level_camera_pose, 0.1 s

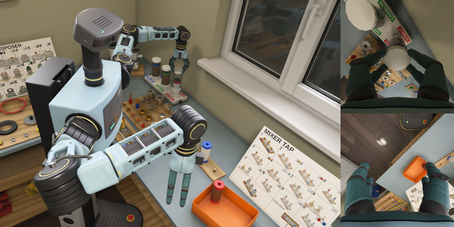R 79 659 511, 0 100 0, 17 0 98, 112, tips 19 -66 131, 19 66 131, -19 66 131, -19 -66 131. L 116 845 1468, 0 100 0, 100 0 -9, 41, tips 19 28 130, 19 -29 131, -19 -29 131, -19 28 130. Base. Camera 1061, 5 63 78, 100 -8 0
R520665378500600500517500598112t500500500i500500500m500500500r500500500 L529711617500600500600500491041t500500500i500500500m500500500r500500500 B500500500

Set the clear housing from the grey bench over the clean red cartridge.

L529717617500600500600500491026t499479493i502534486m502534486r502467487
